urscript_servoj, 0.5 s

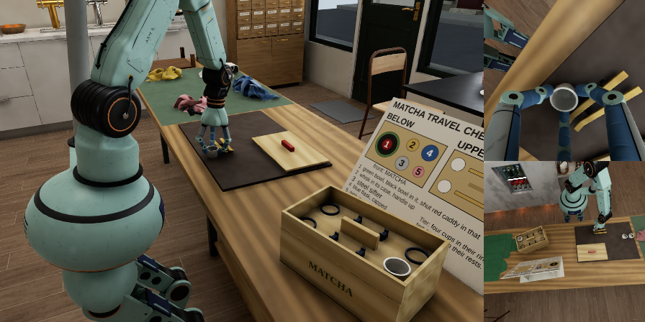R joints -31 26 124 -5 31 21, 285 198 37, -14 -4 -99, 96 24 -15, 39, tips 0 -28 146, 24 13 146, -23 13 146. Torso joints 255. Base. Camera -55 -878 583, 34 82 -47, 92 -39 -2
servoj([-0.5377, 0.4550, 2.1558, -0.0802, 0.5432, 0.3680])
rq_move(186)
set_thumb([0.000, -0.028, 0.146])
set_index([0.024, 0.013, 0.146])
set_middle([-0.023, 0.013, 0.146])
set_torso([0.255])
set_base([0.000, 0.000, 0.0000])

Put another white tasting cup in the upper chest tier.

servoj([-0.5409, 0.4143, 2.1576, -0.0753, 0.5820, 0.3655])
rq_move(214)
set_thumb([0.000, -0.007, 0.136])
set_index([-0.004, -0.002, 0.130])
set_middle([0.005, -0.003, 0.129])
